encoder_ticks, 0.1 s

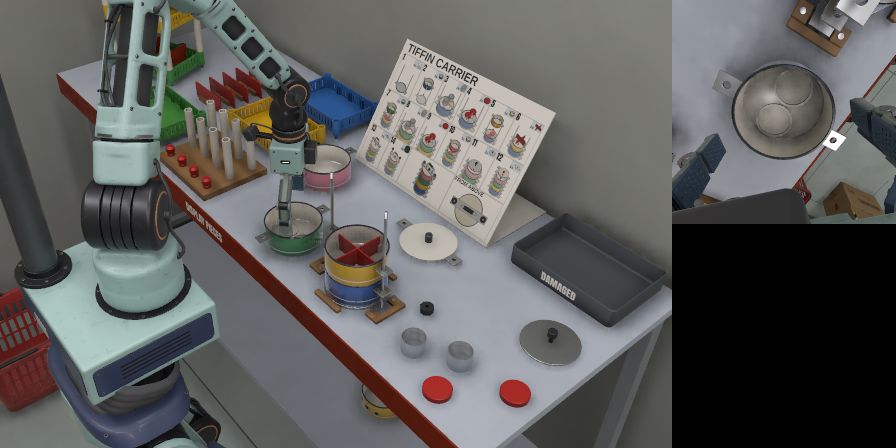R joints -47 30 -34 124 31 35 36, 406 125 75, 0 1 -100, -71 -70 -1, 138. Torso joints 404. Base. Camera -271 -872 1011, 48 61 -63, 78 -62 0
1510,2389,1659,3454,2396,2443,2461,138,404,0,0,2048

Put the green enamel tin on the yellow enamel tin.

1543,2423,1696,3455,2430,2406,2428,138,404,0,0,2048
